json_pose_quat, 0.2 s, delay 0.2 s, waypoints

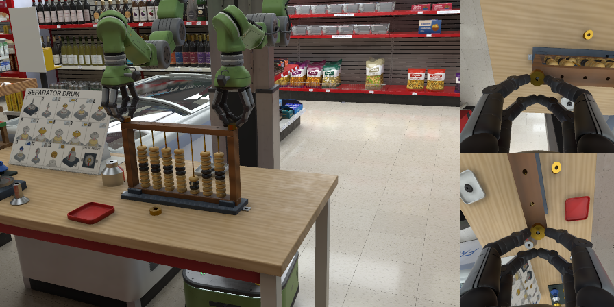R 593 -144 1048, 0 -1 -100, 97 -25 0, 20, tips 18 -16 146, 18 19 147, -18 6 142, -18 -6 142. L 604 214 1049, 0 0 -100, -5 -100 0, 20, tips 18 17 146, 18 -18 146, -18 -6 142, -18 6 143. Base. Camera 1817 652 1372, -89 -33 -31, -34 94 -5
{"right": {"position": [0.593, -0.144, 1.048], "rotation": [0.003, 0.791, 0.612, -0.003], "gripper": 0.020, "thumb": [0.018, -0.016, 0.146], "index": [0.018, 0.019, 0.147], "middle": [-0.018, 0.006, 0.142], "ring": [-0.018, -0.006, 0.142]}, "left": {"position": [0.604, 0.214, 1.049], "rotation": [0.002, 1.000, -0.025, -0.002], "gripper": 0.020, "thumb": [0.018, 0.017, 0.146], "index": [0.018, -0.018, 0.146], "middle": [-0.018, -0.006, 0.142], "ring": [-0.018, 0.006, 0.143]}, "base": [0.000, 0.000, 0.000]}

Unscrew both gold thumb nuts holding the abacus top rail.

{"right": {"position": [0.608, -0.140, 1.048], "rotation": [0.002, 0.413, 0.911, -0.001], "gripper": 0.005, "thumb": [0.018, -0.005, 0.141], "index": [0.018, 0.000, 0.139], "middle": [-0.018, -0.001, 0.139], "ring": [-0.018, 0.001, 0.139]}, "left": {"position": [0.611, 0.199, 1.049], "rotation": [0.002, 0.896, 0.444, -0.001], "gripper": 0.005, "thumb": [0.018, 0.005, 0.142], "index": [0.018, 0.000, 0.140], "middle": [-0.018, -0.001, 0.139], "ring": [-0.018, 0.001, 0.139]}}
